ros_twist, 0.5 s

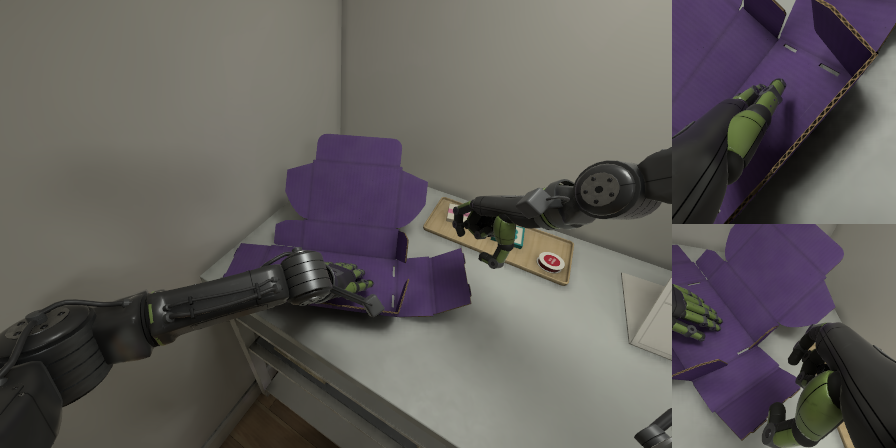R 393 -343 162, -2 23 -97, 100 10 0, 29, tips 16 17 107, 16 77 107, 6 43 74, -10 40 66, -22 39 60. L 433 -118 -1, -6 6 -100, -76 65 9, 30, tips 56 -104 74, 27 -143 97, 5 -154 101, -18 -145 98, -40 -123 85. Base. Head -15 44. Camera 99 -22 571, 70 -19 -69, -26 -96 0

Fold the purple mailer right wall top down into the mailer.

right_twist: {linear: {x: 0.003, y: -0.002, z: -0.002}, angular: {x: 0.00, y: 0.00, z: 0.00}}
right_gripper: {position: 0.029}
right_thumb: {thumb_x: 0.000, thumb_y: 0.000, thumb_z: 0.000}
right_index: {index_x: 0.000, index_y: 0.000, index_z: 0.000}
right_middle: {middle_x: 0.000, middle_y: 0.000, middle_z: 0.000}
right_ring: {ring_x: 0.000, ring_y: 0.000, ring_z: 0.000}
right_little: {little_x: 0.000, little_y: 0.000, little_z: 0.000}
left_twist: {linear: {x: 0.024, y: -0.018, z: 0.100}, angular: {x: 0.00, y: 0.00, z: 0.00}}
left_gripper: {position: 0.016}
left_thumb: {thumb_x: 0.000, thumb_y: 0.000, thumb_z: 0.000}
left_index: {index_x: 0.000, index_y: 0.000, index_z: 0.000}
left_middle: {middle_x: -0.001, middle_y: -0.004, middle_z: 0.000}
left_ring: {ring_x: 0.000, ring_y: 0.000, ring_z: 0.000}
left_little: {little_x: 0.000, little_y: 0.000, little_z: 0.000}
cmd_vel: {linear: {x: 0.000, y: 0.000}, angular: {z: -0.002}}
head: {pan: 0.00, tilt: 0.00}
